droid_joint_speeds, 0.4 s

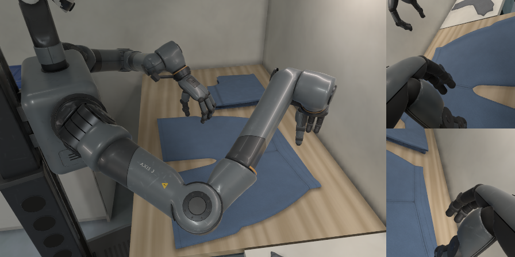R joints 36 63 -11 100 79 -81 -7, 619 -325 206, 0 1 -100, 82 57 1, 52, tips 17 13 124, 27 81 125, 6 81 125, -16 81 121. L joints 52 48 -50 136 59 -76 30, 430 -29 159, 0 1 -100, -52 85 1, 52, tips 17 -13 124, 27 -81 125, 6 -81 124, -16 -81 121. Torso joints 571. Base. Camera 76 -790 705, 33 74 -58, 90 -44 -4

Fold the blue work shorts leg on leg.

[0.15, -0.16, -0.11, -0.46, 0.18, -0.03, -0.71, 0.46, 0.000, 0.000, 0.000, 0.000, 0.000, 0.000, 0.000, 0.000, 0.000, 0.000, 0.000, 0.000, 0.14, -0.41, -0.34, -0.20, -0.06, 0.14, -0.31, 0.46, 0.000, 0.000, 0.000, 0.000, 0.000, 0.000, 0.000, 0.000, 0.000, 0.000, 0.000, 0.000, 0.000, 0.000, 0.000, 0.000]
